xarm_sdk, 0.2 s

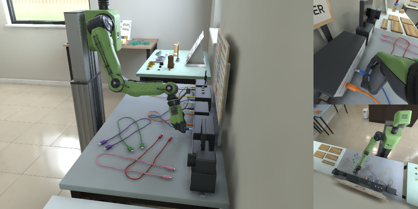R 568 -419 33, 36 21 -91, -3 -97 -24, 0, tips 19 37 106, 19 60 107, 7 45 62, -10 44 55. Base. Camera 575 -1524 663, -12 91 -41, 99 13 0
arm.set_servo_cartesian([567.8, -419.3, 32.6, -165.4, -20.1, -7.1])
arm.set_gripper_position(2)
arm.move_thumb(18.8, 37.1, 105.8)
arm.move_index(18.7, 59.6, 107.5)
arm.move_middle(6.5, 45.1, 62.5)
arm.move_ring(-9.9, 43.6, 55.2)
base.move(0.0, 0.0, 0.0)

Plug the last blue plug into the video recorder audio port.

arm.set_servo_cartesian([573.0, -419.7, 33.4, -165.2, -20.2, -7.1])
arm.set_gripper_position(0)
arm.move_thumb(19.8, 47.1, 100.8)
arm.move_index(20.6, 49.6, 102.5)
arm.move_middle(6.5, 45.9, 61.6)
arm.move_ring(-9.9, 43.7, 55.1)
